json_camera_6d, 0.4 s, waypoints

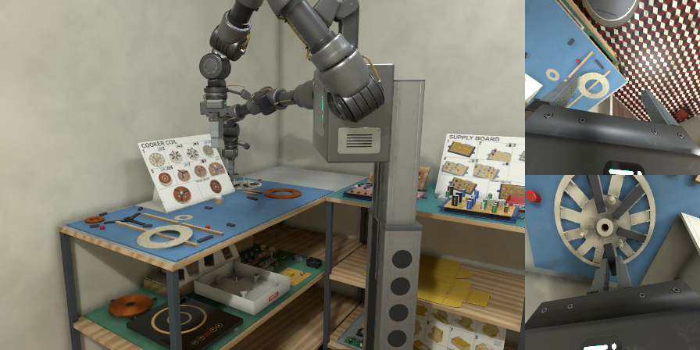R -154 -15 2077, 0 98 19, -14 19 -97, 13. L -131 -98 1205, 1 98 20, 0 20 -98, 110. Base. Camera 1312, -1 -98 -20
{"right": {"position": [-0.154, -0.015, 2.077], "rotation": [0.990, 0.023, -0.137, -0.139, 0.193, -0.971], "gripper": 0.013}, "left": {"position": [-0.131, -0.098, 1.205], "rotation": [1.000, -0.004, -0.006, -0.005, 0.200, -0.980], "gripper": 0.110}, "base": [0.000, 0.000, 0.000]}

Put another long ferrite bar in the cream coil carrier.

{"right": {"position": [-0.157, -0.005, 2.081], "rotation": [0.990, 0.025, -0.141, -0.143, 0.196, -0.970], "gripper": 0.008}, "left": {"position": [-0.130, -0.098, 1.205], "rotation": [1.000, -0.004, -0.006, -0.005, 0.200, -0.980], "gripper": 0.110}, "base": [0.000, 0.000, 0.001]}
